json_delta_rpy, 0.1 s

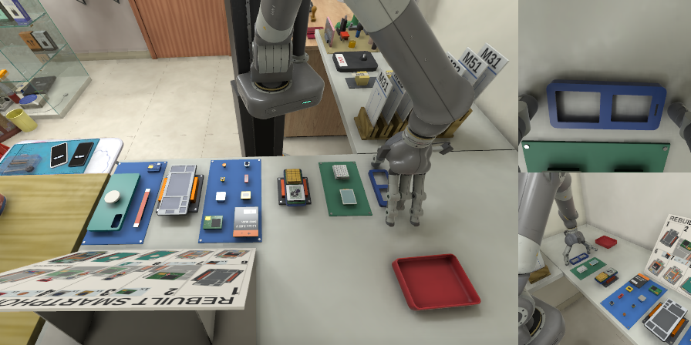R 539 164 22, 2 0 -100, 94 -33 2, 139, tips 0 -83 175, 30 121 160, 0 79 178, -30 121 160. Base. Camera 777 -278 586, -57 17 -80, 33 94 -4

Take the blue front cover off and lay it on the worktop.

{"arm": {"grip": 0.93}}
